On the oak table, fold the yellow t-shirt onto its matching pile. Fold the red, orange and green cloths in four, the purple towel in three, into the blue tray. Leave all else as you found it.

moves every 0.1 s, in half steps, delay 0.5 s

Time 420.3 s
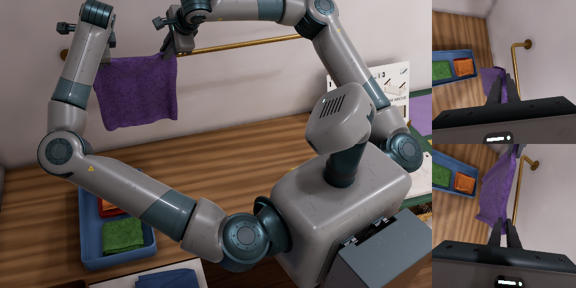C547 R459679511459582541478448583012e568640501 L410679498473585546478448583013e416665396

R553570521496500498500 L552568519e507526529
R549572526 L548572524497500499504
R547572525497500499500 L548572527497502499500
R548570524497500499500 L548570527497502499500
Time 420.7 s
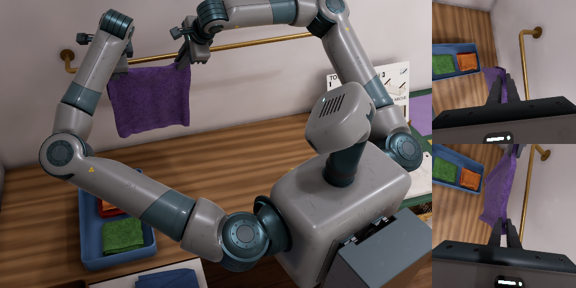C547 R469688510460584537478452585012e578644508 L421688498474587543477451584013e415669397

R548570524497500499500 L548570524
R548570524497500499500e545542526 L548570524497500499500
R547570525497500499500 L547570525
R548572527497500499500 L548570527497500499500
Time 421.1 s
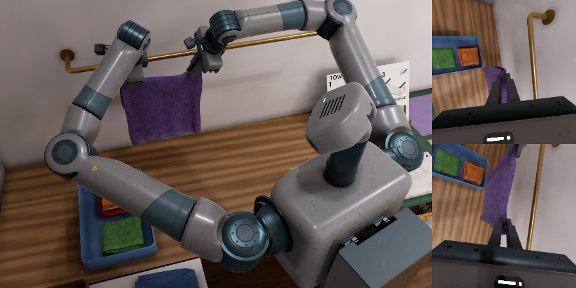C547 R478699513461585535477454586012e586649514 L429699500475588541477454586012e416673401

R544572529 L546570528
R543572530497500499500 L543570530
R541570531 L541570531
R539570532 L540570534499500498500
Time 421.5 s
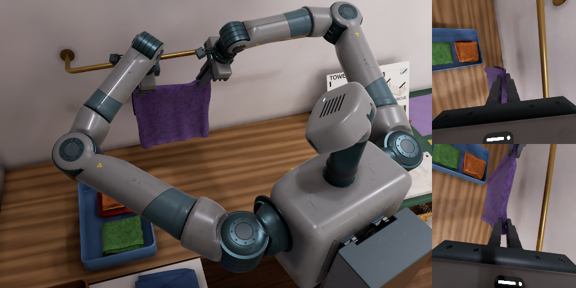C547 R485711517461585534477455586012e593656518 L436711504475589539477455586012e417678406

R540572534499500498500 L539572532
R537572533 L537572533e525532539
R536572531e536544513 L536572531e526534538
R534574531 L534572531500500500500
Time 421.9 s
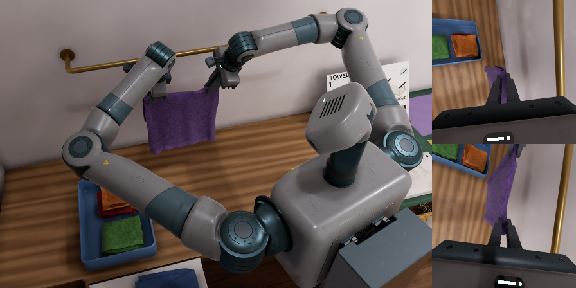C547 R492723522461586533477456587012e600663522 L443723509475589538477457587012e420684412

R530574528 L528574530
R523574526 L523574526
R516554518 L513554518
R508530509 L508530509
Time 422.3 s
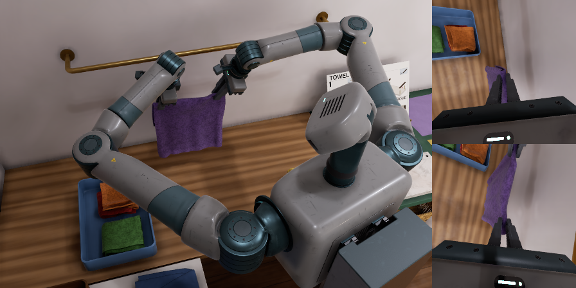C547 R497733527462587532477457587012e606671525 L448733514476590537477457587012e423690417

hold
hold
hold
hold
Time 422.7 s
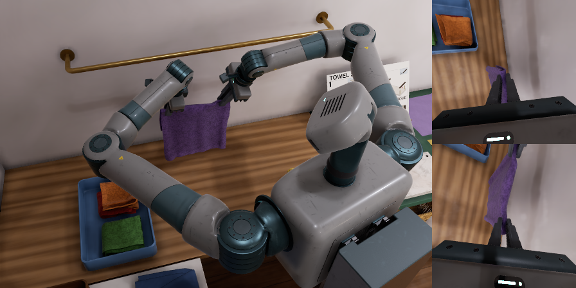C547 R502746533462587532477457587012e611678526 L454746520476590537476458588012e427696422

R502498499498500501500
hold
hold
L498498497
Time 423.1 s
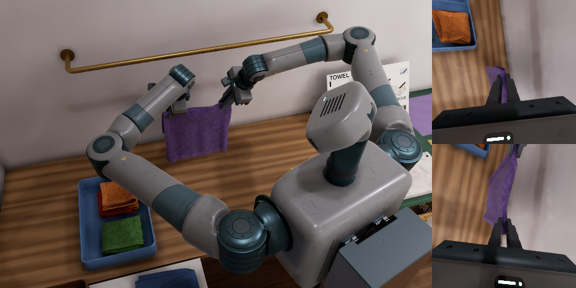C547 R503750534462587532477457587012e612681527 L455750521476590537476458588012e428698423

hold
hold
hold
hold
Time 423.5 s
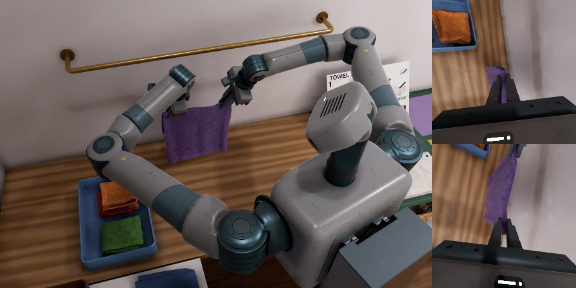C547 R503751534462587532477458588012e613681527 L454751521476590537476458588012e428698423

R501498497
hold
hold
hold
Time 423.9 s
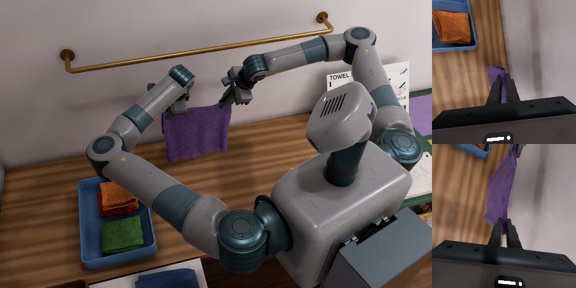C547 R503750534461587531477458588012e613681527 L454751521476590537476458588012e427698423

hold
hold
hold
hold
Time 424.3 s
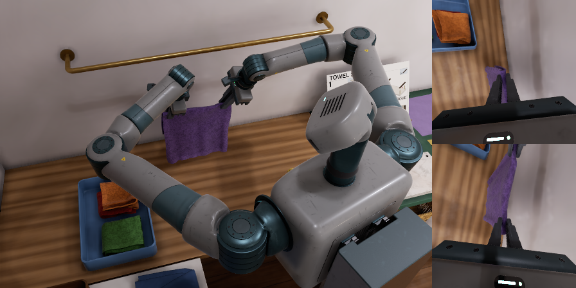C547 R503750534461587531477458588012e613681527 L454751521476590537476458588012e427698423

R503520493 L503520493
R504544488 L504544488
R506562480 L505562478
R506566472e492534503 L508566471
R510566463e487536501 L510566463
R510562456 L511562458
